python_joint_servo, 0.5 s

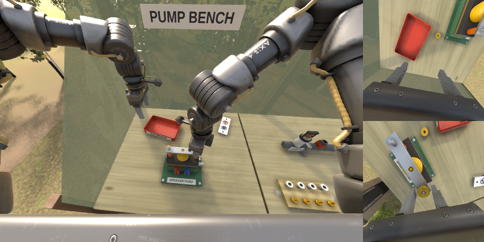R joints 120 2 -117 131 -52 7 145, 357 -65 195, 0 -1 -100, 93 -36 1, 39. L joints 118 21 -117 102 -69 22 74, 528 171 256, 0 0 -100, -100 9 0, 78. Torso joints 777. Base. Head 0 50. Camera 127 0 649, 64 0 -77, 0 -100 0
right.servo_j([2.088, 0.042, -2.047, 2.278, -0.915, 0.129, 2.522])
right.gripper.move(0.039)
left.servo_j([2.061, 0.361, -2.035, 1.775, -1.201, 0.389, 1.294])
left.gripper.move(0.078)
torso.move(0.777)
base.move(0.000, 0.000, 0.000)
head.move(-0.001, 0.872)

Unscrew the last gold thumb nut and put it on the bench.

right.servo_j([2.088, 0.044, -2.043, 2.277, -0.919, 0.131, 2.315])
right.gripper.move(0.000)
